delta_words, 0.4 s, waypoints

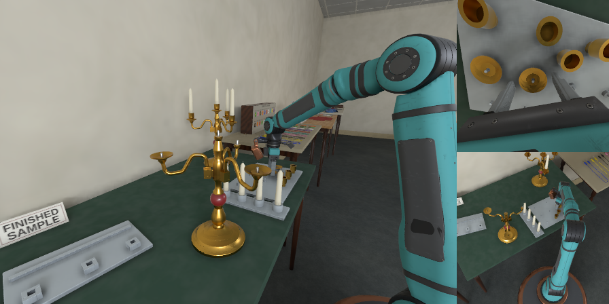R 219 373 971, 0 100 0, -6 0 -100, 75. Base. Camera 411, 0 28 96, 100 -1 0

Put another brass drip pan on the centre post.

R down 6 tipaway 0 B500500500
